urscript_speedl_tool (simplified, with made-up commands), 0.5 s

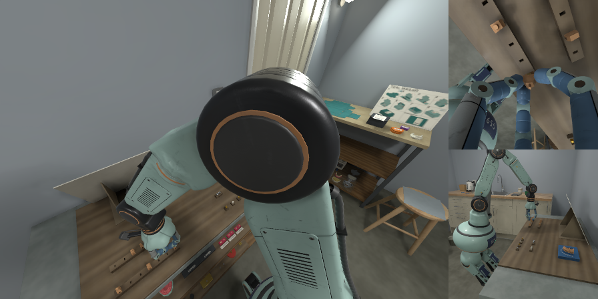R -194 569 199, 1 100 -1, 34 0 94, 11, tips 0 -8 146, 21 12 146, -8 5 146. Base. Camera 650, 0 61 79, 100 0 0

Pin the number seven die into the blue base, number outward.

speedl(in_tool([0.007, 0.244, -0.022, 0.00, -0.02, 0.08]), a=5)
rq_move(238)
set_thumb([0.000, 0.000, 0.000])
set_index([0.000, 0.000, 0.000])
set_middle([0.000, 0.000, 0.000])
set_base([0.000, 0.000, 0.000])
